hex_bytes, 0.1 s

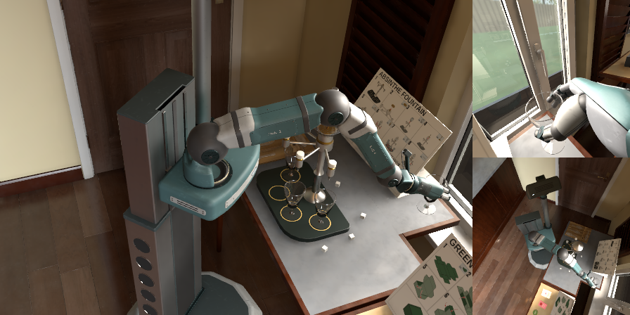R 699 1270 1265, 46 64 62, 80 0 -60, 54, tips 15 11 125, 24 81 126, 6 79 126. Base. Camera 1415, 2 67 74, 100 -4 0

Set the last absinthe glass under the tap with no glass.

7537C66F07BB803837972800800800800800800800800800800800800
